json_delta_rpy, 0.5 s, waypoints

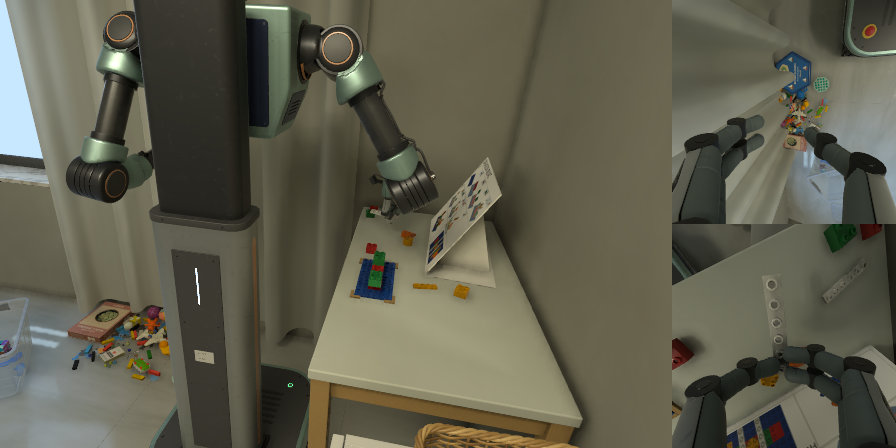R 405 -389 81, 25 -12 -96, 87 -40 28, 3, tips 0 -12 130, 12 7 130, -12 8 131. L 333 277 74, 34 9 -94, -94 13 -33, 43, tips 0 31 145, 12 -30 147, -12 -30 147. Base. Camera -833 -383 569, 91 13 -40, 17 -98 6

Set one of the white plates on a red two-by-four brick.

{"right": {"position": {"x": -44.6, "y": 20.7, "z": 6.3}, "rotation": {"roll": -5.1, "pitch": -0.9, "yaw": 13.6}, "grip": 0.00, "thumb": {"thumb_x": 0.0, "thumb_y": 5.0, "thumb_z": -2.9}, "index": {"index_x": 0.0, "index_y": -3.8, "index_z": -1.8}, "middle": {"middle_x": 0.0, "middle_y": -3.9, "middle_z": -2.4}}, "left": {"position": {"x": -0.4, "y": 0.1, "z": 0.1}, "rotation": {"roll": 0.0, "pitch": -0.1, "yaw": 0.0}, "thumb": {"thumb_x": 0.0, "thumb_y": -0.3, "thumb_z": -0.1}, "index": {"index_x": 0.0, "index_y": 0.0, "index_z": -0.1}, "middle": {"middle_x": 0.0, "middle_y": 0.0, "middle_z": -0.1}}, "base": {"forward": -0.1, "left": 0.0, "turn_left": 0.0}}
